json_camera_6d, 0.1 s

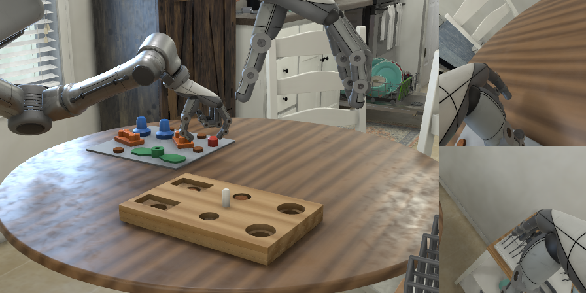R 88 -62 670, 0 95 30, 99 5 -15, 104, tips 9 -10 133, 25 112 135, 7 113 135, -11 113 131. L -34 -21 1435, 0 96 30, -96 8 -26, 35, tips 14 -15 126, 16 -86 126, 7 -47 80, -11 -43 71. Base. Camera 470, -1 -95 -30
{"right": {"position": [0.088, -0.062, 0.670], "rotation": [0.152, -0.294, 0.944, 0.988, 0.045, -0.145], "gripper": 0.104, "thumb": [0.009, -0.010, 0.133], "index": [0.025, 0.112, 0.135], "middle": [0.007, 0.113, 0.135], "ring": [-0.011, 0.113, 0.131]}, "left": {"position": [-0.034, -0.021, 1.435], "rotation": [0.272, 0.285, -0.919, -0.962, 0.080, -0.260], "gripper": 0.035, "thumb": [0.014, -0.015, 0.126], "index": [0.016, -0.086, 0.126], "middle": [0.007, -0.047, 0.080], "ring": [-0.011, -0.043, 0.071]}, "base": [0.000, 0.000, 0.000]}

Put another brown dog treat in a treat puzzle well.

{"right": {"position": [0.088, -0.062, 0.670], "rotation": [0.152, -0.293, 0.944, 0.988, 0.045, -0.145], "gripper": 0.104, "thumb": [0.009, -0.010, 0.133], "index": [0.025, 0.112, 0.135], "middle": [0.007, 0.113, 0.135], "ring": [-0.011, 0.113, 0.131]}, "left": {"position": [-0.047, -0.028, 1.480], "rotation": [0.255, 0.286, -0.924, -0.967, 0.076, -0.244], "gripper": 0.036, "thumb": [0.014, -0.015, 0.126], "index": [0.016, -0.086, 0.126], "middle": [0.007, -0.047, 0.080], "ring": [-0.011, -0.043, 0.072]}, "base": [0.000, 0.000, 0.000]}
